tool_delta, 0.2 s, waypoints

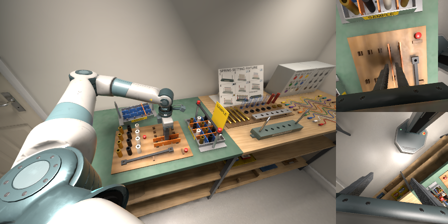R 454 272 60, 0 100 0, -80 0 60, 128. L -12 557 465, 0 100 0, 23 0 -97, 22. Base. Head 37 39. Camera 601, 0 63 78, 100 0 0

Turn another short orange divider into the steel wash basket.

R500500500500500500500 L500500501500500500483 B500500500
